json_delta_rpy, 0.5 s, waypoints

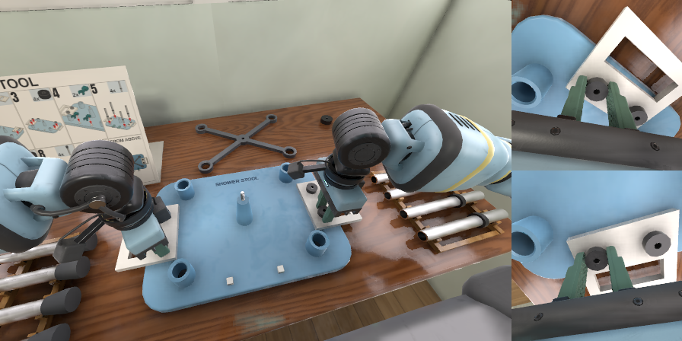R 433 -229 49, 0 -1 -100, 100 -8 0, 26. L 444 132 48, 0 0 -100, 92 40 0, 27. Base. Camera 237 -19 448, 66 -16 -74, -24 -97 0

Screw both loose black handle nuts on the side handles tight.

{"right": {"position": {"x": 0.0, "y": 0.0, "z": 0.9}, "rotation": {"roll": 0.0, "pitch": 0.0, "yaw": 12.4}, "grip": 0.33}, "left": {"position": {"x": 1.4, "y": 0.0, "z": 0.1}, "rotation": {"roll": -0.1, "pitch": 0.4, "yaw": 12.6}, "grip": 0.33}, "base": {"forward": 0.1, "left": 0.0, "turn_left": 0.0}}
